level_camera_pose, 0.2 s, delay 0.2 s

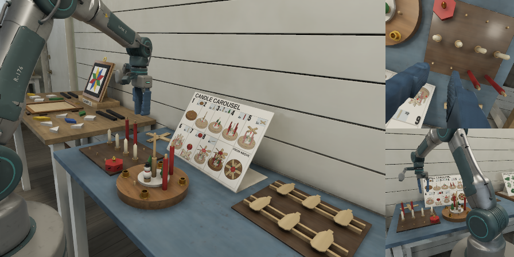R -200 247 930, 1 100 -1, -69 1 72, 34. Base. Camera 442, 2 31 95, 100 -7 0
R450562482501600499431501572034 B500500500

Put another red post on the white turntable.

R439569505500600500429500570034
